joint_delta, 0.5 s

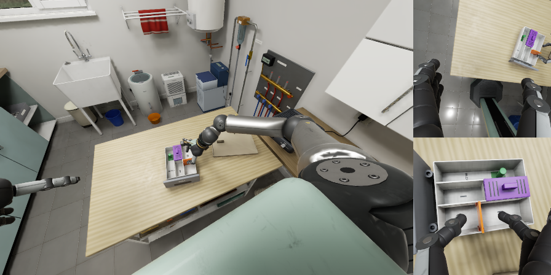R joints 50 50 -72 100 -47 -17 137, 550 -150 104, 30 42 -86, 93 -32 17, 51, tips 0 -35 145, 23 102 130, 0 34 147, -23 102 130. L joints -51 107 81 144 -84 11 -106, 417 274 425, 37 -12 -92, -1 -99 12, 126, tips 0 76 145, 23 -74 147, 0 -74 147, -23 -74 147. Torso joints 921. Base. Head -28 50. Camera 123 -36 783, 56 -31 -77, -47 -88 0

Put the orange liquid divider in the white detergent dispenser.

R550580530663412498627509t500495500i500501499m500504500r500500500 L500500500499500500499500 B500500500
